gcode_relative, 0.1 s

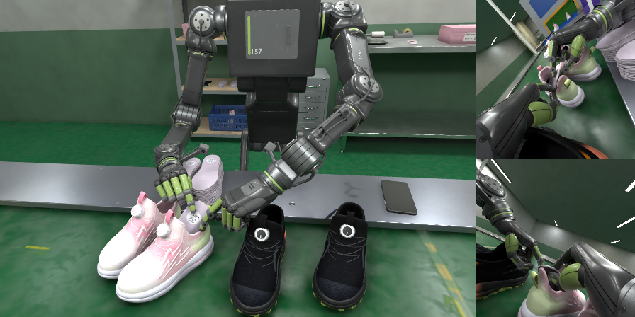R 593 -151 90, 66 48 -58, 62 9 78, 0, tips 19 41 124, 17 54 125, 7 45 63, -10 43 56, -22 42 51. L 608 -61 47, 10 -22 -97, -42 87 -25, 0, tips 33 -78 95, 29 -111 121, 5 -40 64, -10 -38 59, -22 -37 55. Camera 1147 39 513, -88 -13 -46, -13 99 -3

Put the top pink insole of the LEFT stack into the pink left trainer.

G4 P0
